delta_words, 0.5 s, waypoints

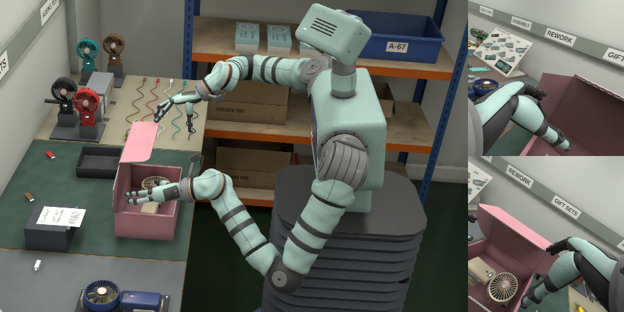R -108 920 1610, -25 93 -27, -97 -25 3, 81, tips 12 -11 103, 18 90 104, 3 93 104. L -170 995 1387, -68 37 63, 68 0 74, 81, tips 13 10 103, 18 -88 105, 3 -90 105. Base. Camera 1162, 4 53 85, 100 -7 0

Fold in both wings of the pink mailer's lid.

R left 43 down 47 away 51 tipnear 25 cw 25 tipleft 1t500500499i500499501m500497501 L left 10 up 1 near 42 tipnear 7 cw 2 tipright 7t500500500i500499499m500500500 B500500500
